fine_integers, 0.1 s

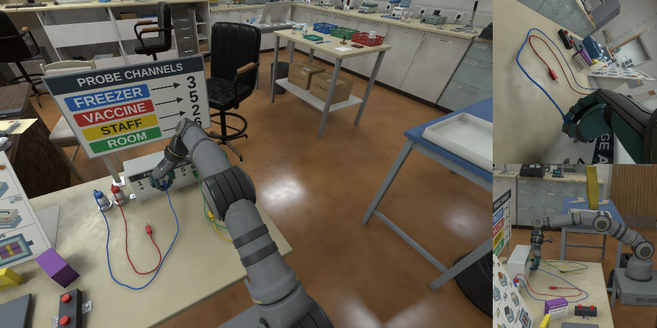R 602 112 68, 19 5 -98, -16 99 2, 7, tips 15 29 104, 20 48 105, 6 49 105. Base. Camera 13 119 621, 67 -35 -66, -47 -88 0
60235,11236,6824,-2319,29392,456,662,1455,2921,10409,2031,4755,10488,571,4930,10544,0,0,0

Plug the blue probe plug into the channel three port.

61214,10987,6824,-2466,29349,464,0,1508,4811,9711,1814,3919,10164,487,3884,10049,23,-6,-2
